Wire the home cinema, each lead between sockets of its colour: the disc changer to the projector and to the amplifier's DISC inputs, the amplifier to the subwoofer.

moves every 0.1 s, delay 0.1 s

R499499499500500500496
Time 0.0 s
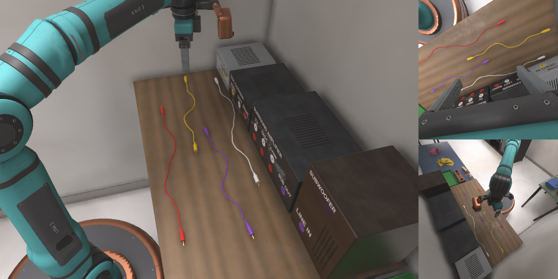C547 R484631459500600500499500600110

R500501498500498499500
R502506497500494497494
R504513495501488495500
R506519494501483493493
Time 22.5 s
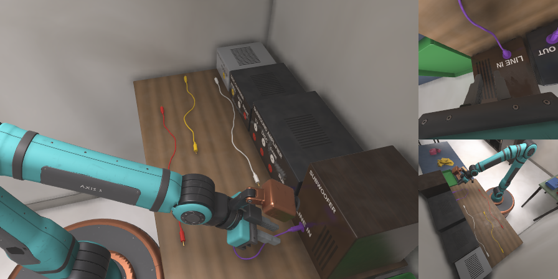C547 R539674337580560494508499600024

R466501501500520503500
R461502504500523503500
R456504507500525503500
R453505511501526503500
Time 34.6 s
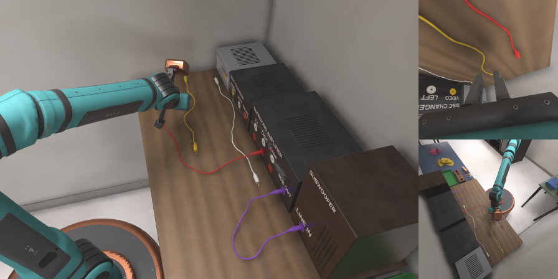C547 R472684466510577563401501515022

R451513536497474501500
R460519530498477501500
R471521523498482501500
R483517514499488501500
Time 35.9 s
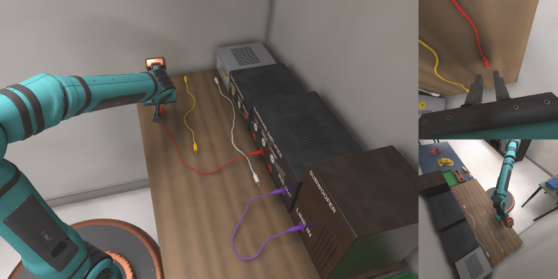C547 R455693480488579560402500481022

R499521502
R499517501
R499512499
hold
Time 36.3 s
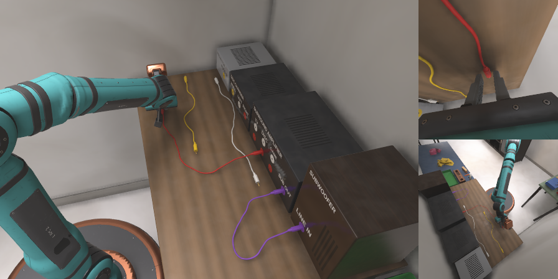C547 R455700481488579560402500480022

hold
hold
hold
R499500499500500500478
hold
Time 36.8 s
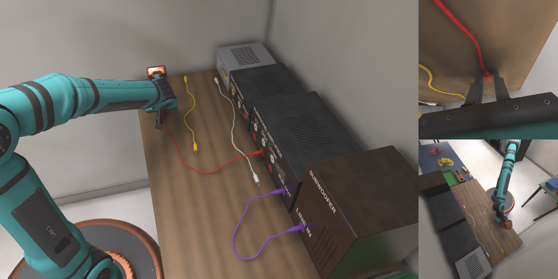C547 R455702481488579560402500481022

hold
hold
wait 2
R501491499500504500500
R505482498500508500500
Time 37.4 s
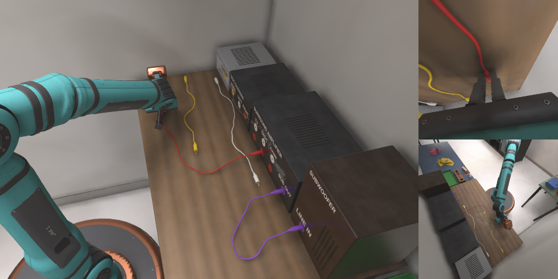C547 R455702481488579560402500481012

R512472496500515500500
R519468493500520500500
R527468490500524500500
R532471487500525499500
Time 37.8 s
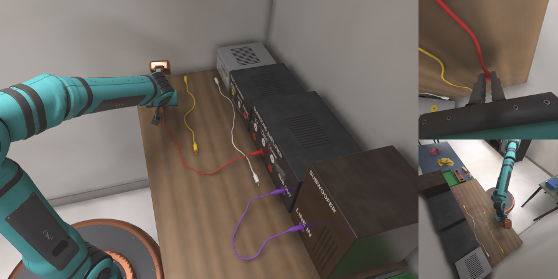C547 R459695480497580561400499495012

R536474486500526499500
R538476485500526499500
R539479484500527499500
R540481483500527499500
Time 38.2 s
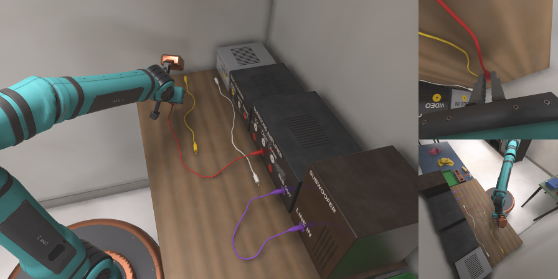C547 R470687476513580559402499522012

R540482482500527499500
R541481482500527499500
R541482482500526499500
R541482482500526499500
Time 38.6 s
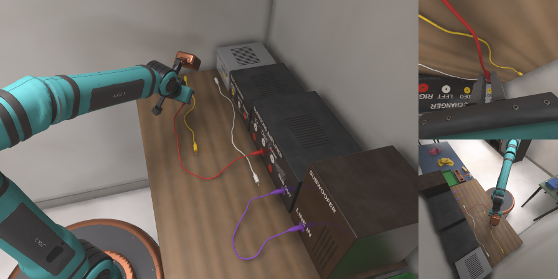C547 R482682471529580553412499548012

R541483481500526499500
R541483481500527499500
R541483481500527499500
R541484481499527500500
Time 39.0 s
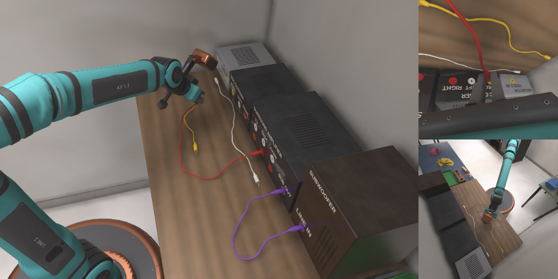C547 R495677465542580544429499570012

R541486482499527500500
R540488482499527500500
R540492483499527499500
R539495485500525499500
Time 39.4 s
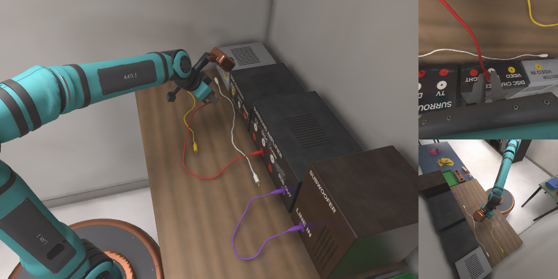C547 R507673460552580530451499587012

R534501489500522499500
R527506493500518500500
R517506496
R509504498
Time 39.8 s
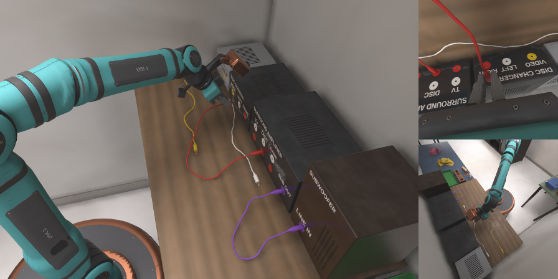C547 R517674457558580517472499596012

hold
hold
hold
R500511499
R502523500
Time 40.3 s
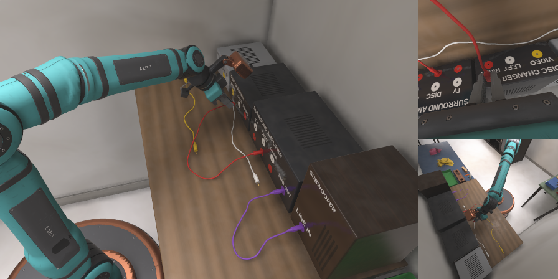C547 R519675456558580515475500597012

R503535500499500500500
R505540501
R506537501
R509528502
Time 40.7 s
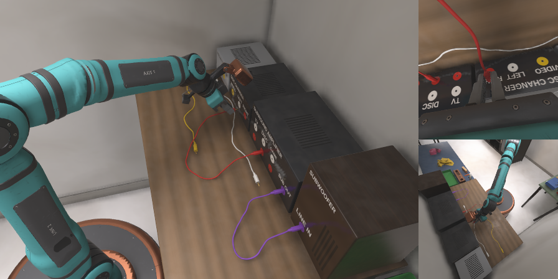C547 R520683457558580515475500597012

R511517502
R514508503
R514502503
R514499503
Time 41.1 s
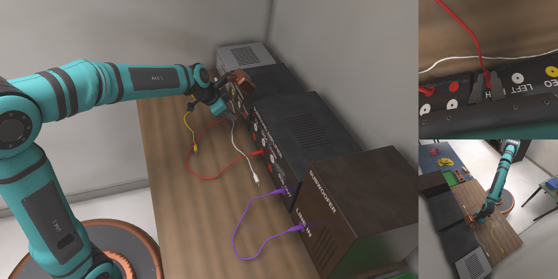C547 R523691458558580515475500597012

R512499502
R511499502
R510499502
R510499502
